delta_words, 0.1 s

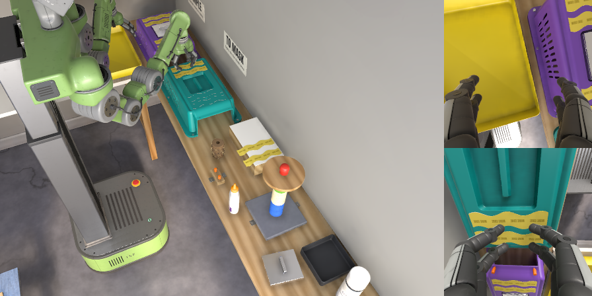R -176 1105 1456, -1 99 15, -91 6 -41, 40, tips 19 -30 146, 18 26 147, -18 27 147, -18 -25 146. L -517 1096 1685, 3 96 27, 98 -8 16, 126, tips 18 74 147, 18 -74 147, -18 -74 147, -18 74 147. Base. Camera 1256, 0 76 65, 100 0 0

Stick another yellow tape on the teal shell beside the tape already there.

R right 29 up 6 away 13 tipaway 4 tipright 9 close 4t500503500i500500500m500500500r500499501 L right 0
